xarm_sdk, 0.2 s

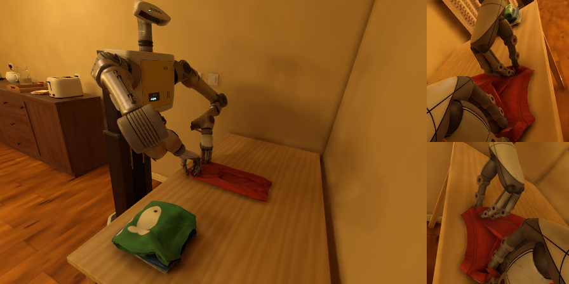R 338 -35 778, 2 3 -100, 55 83 4, 11, tips 16 36 135, 24 62 135, 7 64 135, -11 64 132. L 337 107 778, 2 -4 -100, -54 84 -4, 13, tips 16 -35 134, 25 -64 136, 7 -64 135, -11 -64 132. Base. Camera 777 -768 1313, -37 84 -39, 90 43 8
right.set_servo_cartesian([337.8, -34.6, 778.2, 178.0, 0.3, 146.4])
right.set_gripper_position(91)
right.move_thumb(16.0, 35.6, 134.6)
right.move_index(24.4, 61.8, 135.4)
right.move_middle(6.5, 64.1, 135.2)
right.move_ring(-11.2, 63.6, 131.5)
left.set_servo_cartesian([337.0, 107.2, 778.3, -177.6, -0.1, -147.6])
left.set_gripper_position(107)
left.move_thumb(15.9, -34.5, 133.9)
left.move_index(24.9, -63.5, 135.7)
left.move_middle(6.6, -64.1, 135.1)
left.move_ring(-11.1, -63.5, 131.6)
base.move(0.0, 0.0, 0.0)

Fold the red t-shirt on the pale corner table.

right.set_servo_cartesian([339.1, -33.6, 775.4, 178.2, 0.3, 146.3])
right.set_gripper_position(44)
right.move_thumb(16.6, 44.7, 131.6)
right.move_index(23.9, 57.8, 133.8)
right.move_middle(6.5, 61.6, 134.1)
right.move_ring(-11.2, 59.1, 131.5)
left.set_servo_cartesian([337.8, 106.6, 776.1, -177.9, -0.1, -147.6])
left.set_gripper_position(59)
left.move_thumb(16.9, -38.1, 133.9)
left.move_index(24.8, -61.3, 135.5)
left.move_middle(6.6, -62.2, 135.1)
left.move_ring(-11.1, -61.7, 131.6)
